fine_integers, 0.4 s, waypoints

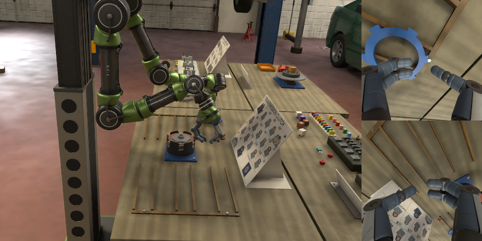R 448 -244 1007, 0 0 -100, -87 50 0, 19, tips 0 -18 130, 12 17 131, -12 18 131. L 517 439 862, -5 11 -99, -38 92 12, 33, tips 0 25 130, 12 -25 131, -12 -24 131. Base. Camera 295 -1529 1650, 3 92 -40, 100 -1 5
44828,-24367,100699,-15781,27160,-62,1865,0,-1829,12967,1151,1741,13074,-1152,1752,13053,51740,43897,86176,6053,-30503,-1841,3271,0,2543,12956,1151,-2455,13059,-1152,-2422,13059,0,0,0

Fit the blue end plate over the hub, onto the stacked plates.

44844,-24375,100688,-15778,27156,-46,1847,0,-1836,12961,1152,1736,13063,-1151,1746,13068,51282,44132,83110,6173,-30477,-1838,3322,0,2565,12964,1151,-2483,13070,-1152,-2502,13074,5,-18,-4
